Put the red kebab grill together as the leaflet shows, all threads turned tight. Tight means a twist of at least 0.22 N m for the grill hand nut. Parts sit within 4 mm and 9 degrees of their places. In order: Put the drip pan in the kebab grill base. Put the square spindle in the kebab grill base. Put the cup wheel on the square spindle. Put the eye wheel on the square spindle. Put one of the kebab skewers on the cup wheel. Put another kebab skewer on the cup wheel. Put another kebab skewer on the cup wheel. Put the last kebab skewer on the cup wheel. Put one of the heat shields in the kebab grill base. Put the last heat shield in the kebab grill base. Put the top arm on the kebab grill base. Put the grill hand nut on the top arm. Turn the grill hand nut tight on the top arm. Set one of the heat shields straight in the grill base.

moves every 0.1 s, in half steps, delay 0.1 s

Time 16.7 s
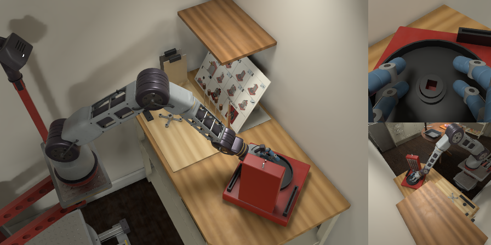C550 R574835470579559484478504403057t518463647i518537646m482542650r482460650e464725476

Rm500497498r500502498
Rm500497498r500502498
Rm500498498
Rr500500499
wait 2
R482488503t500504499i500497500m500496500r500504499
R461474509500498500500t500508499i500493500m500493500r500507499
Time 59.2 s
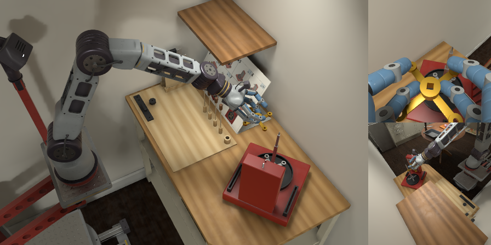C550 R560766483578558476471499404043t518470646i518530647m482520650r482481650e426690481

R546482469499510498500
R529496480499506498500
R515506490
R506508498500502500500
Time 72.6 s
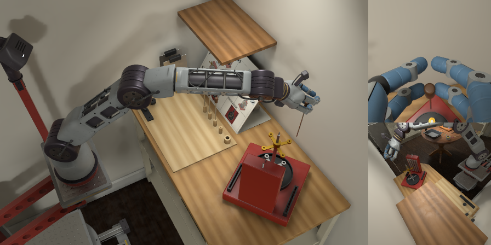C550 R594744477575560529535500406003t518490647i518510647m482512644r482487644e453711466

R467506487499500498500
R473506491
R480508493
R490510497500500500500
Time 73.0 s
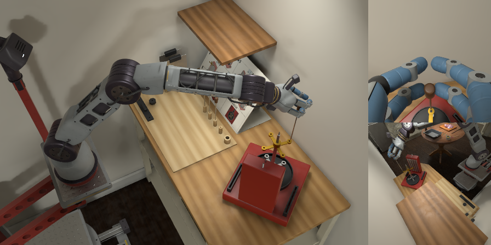C550 R588745475576558529535500407003t518490647i518510647m482512644r482487644e446705465

R497510499
R500512500
R500512500
hold
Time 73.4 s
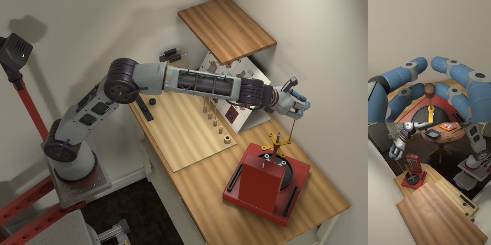C550 R587747474576558529535500406003t518490647i518510647m482512644r482487644e445704465

hold
R500500500
hold
R500504500
R500520500
R500540500
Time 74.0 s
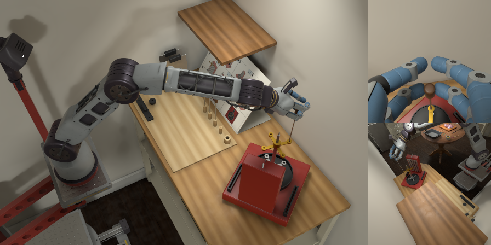C550 R587748474576558529535500406003t518490647i518510647m482512644r482487644e445704465

R501566502
R501582502
R503592501
R502592499
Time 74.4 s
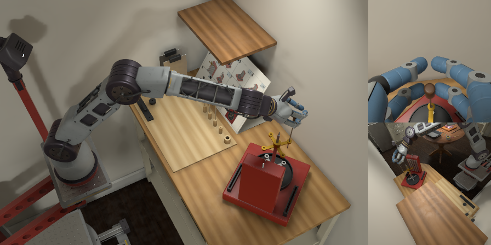C550 R587763475576558529535500407003t518490647i518510647m482512644r482487644e448706465

R500582500
R500568500
R500550500
R501538502
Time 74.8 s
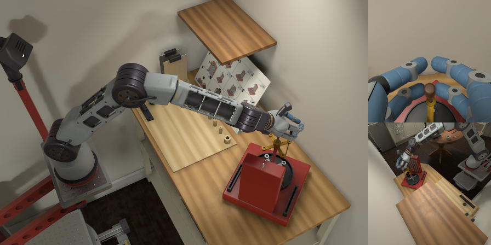C550 R587778474576558528535499406003t518490647i518510647m482512644r482487644e450709465

R500530500
R500526500
R500514500
hold
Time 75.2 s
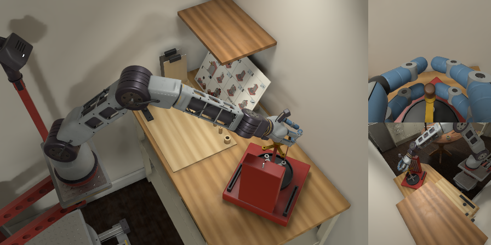C550 R587785474576559528535500406003t518490647i518510647m482512644r482487644e453711465

hold
Rm500504499r500495499
Rm500508499r500492499
Rm500508498r500492498
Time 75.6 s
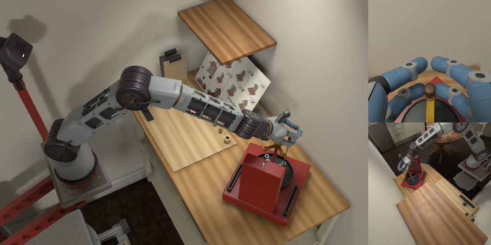C550 R587785475576559528535499406003t518490647i518510647m482514644r482485643e453711465

Rm500510500r500491500
Rm500504502r500497502
Rm500500503r500501503
Rm500497503r500504503
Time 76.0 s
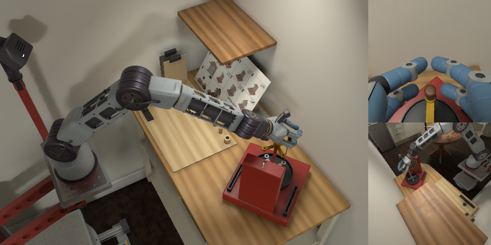C550 R587785475576559528535499406003t518490647i518510647m482523644r482477644e453711465

Rr500503502
hold
hold
hold
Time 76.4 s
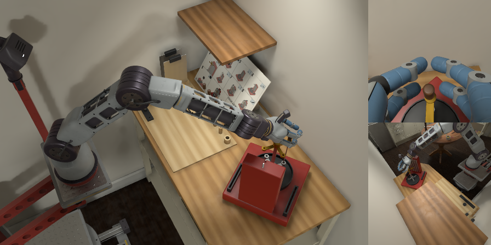C550 R587785475576559528535499406003t518490647i518510647m482520646r482480646e453711465

R498480501t500493500i500507500m500497500r500503500
R497460503t500490500i500510500m500501500r500499500
R485444512499498498500t500488500i500513500m500504500r500496500
R473444524500494500500i500509500
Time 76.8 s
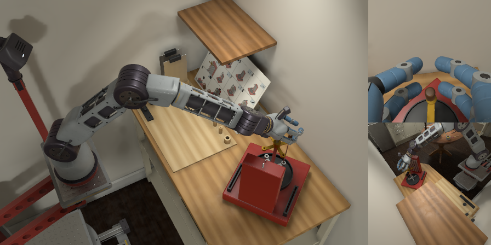C550 R587780475576558529536499407018t518483647i518516647m482519646r482481646e451710465

R454442537500492500500
R442452549500490500500
R429466560502488499500
R422484565502484499500
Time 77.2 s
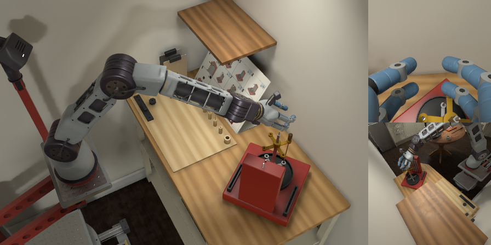C550 R575768485574558534542499409030t518477647i518523647m482523647r482477646e439699468

R418502571500484500500
R416516570500484500500
R416526572501484502500
R419532568501484502500
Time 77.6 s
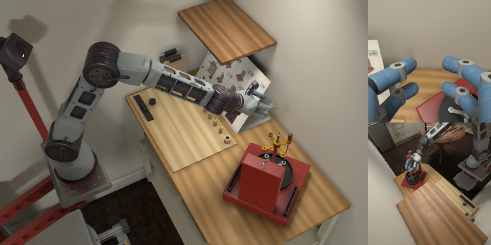C550 R559770498571557541551499414030t518477647i518523647m482523647r482477647e430693471

R420536570500486500500
R419540568500486500500
R421542567500486500500
R423544567501484502500
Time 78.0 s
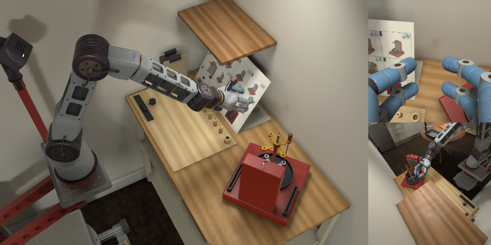C550 R540779514566557549560499420030t518477647i518523647m482523647r482477646e421688476

R420546566501484502500
R420546566500486500500
R423544567502486499500
R429546566502486499500
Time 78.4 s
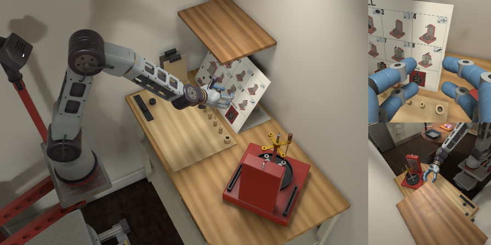C550 R525787527561557555567499426030t518477647i518524647m482523647r482477646e418687479

R447546557500488500500
R468542549500492500500
R491538538501496502500
R505530528
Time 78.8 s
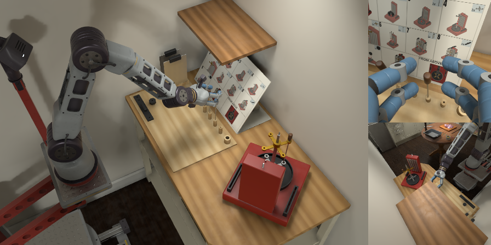C550 R515796538557557559572499431030t518477647i518524647m482523647r482477647e419688484

R508518514500498500500
R502506506
hold
hold
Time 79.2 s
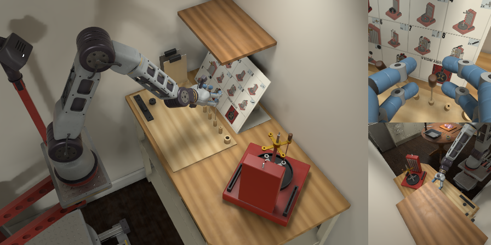C550 R516799541556557560573500432030t518477647i518524647m482523647r482477647e423690486

R511514506
R522528513
R526534518
R519528516
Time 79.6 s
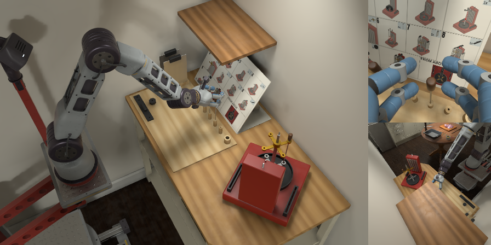C550 R520804543556557560573500432030t518477647i518524647m482523647r482477647e428693488

R511518511
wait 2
R500500500
Rt500509500i500491500m500491500r500509500
Rt500513500i500491501m500484496r500516496
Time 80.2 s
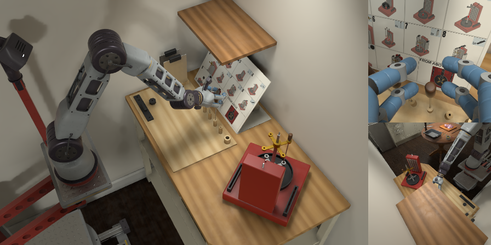C550 R521806545556557560573500432030t518477647i518523647m482523647r482477647e431695489

Ri500490501m500484495r500516495
Ri500492500m500484494r500516494
Rm500483492r500517492
hold
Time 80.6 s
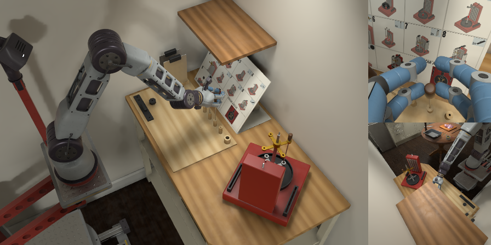C550 R521806545556557560573500432008t518489647i518513648m482513645r482487645e431695489

hold
hold
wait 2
R500478500
R500454500
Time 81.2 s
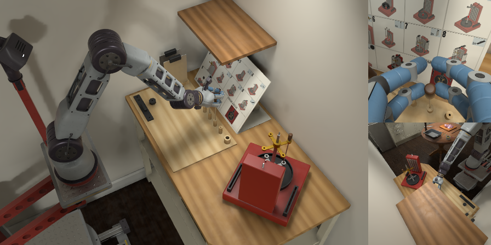C550 R521805545556557560573500432004t518490647i518510647m482513644r482488644e430694489

R500428500
R500422500
R504430494
R508450488
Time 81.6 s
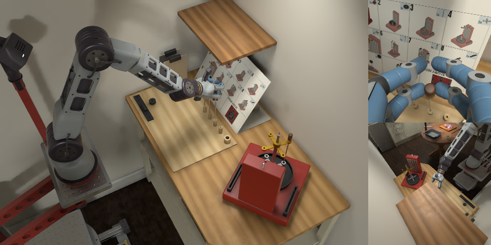C550 R521791545556557560573500432004t518490647i518510647m482513644r482488644e422689487

R514470482500502500500
R519482473
R524484463500502500500
R529478452500504500500
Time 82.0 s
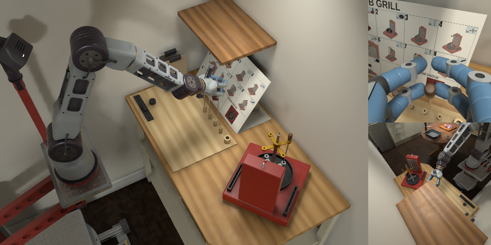C550 R525785540557557559572500431004t518490647i518510647m482513644r482488644e419687484

R534462439500506500500
R542452426498506501500
R543442419498508501500
R543442419498508501500
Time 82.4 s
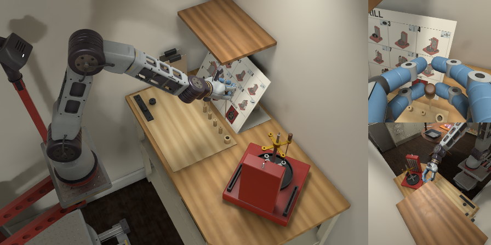C550 R532777526559558557570499428004t518490647i518510647m482513644r482488644e418687479

R540440420500508500500
R541440417500506500500
R540438420500506500500
R541438419497508499500
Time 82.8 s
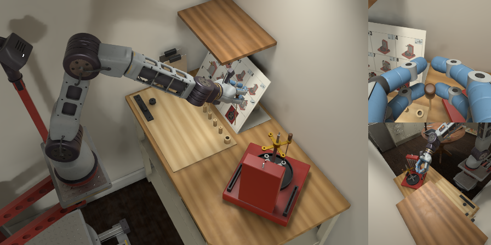C550 R542763507562558553566499424004t518490647i518510647m482513644r482488644e417686472

R541436419497508499500
R541436419500508500500
R542440421500506500500
R545442422500506500500
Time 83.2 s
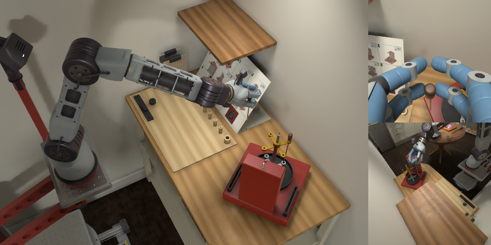C550 R551749490565558549561499421004t518490647i518510647m482513644r482488644e419687468

R550446420500508500500
R554450419499508498500
R562460422497508499500
R565472429497508499500
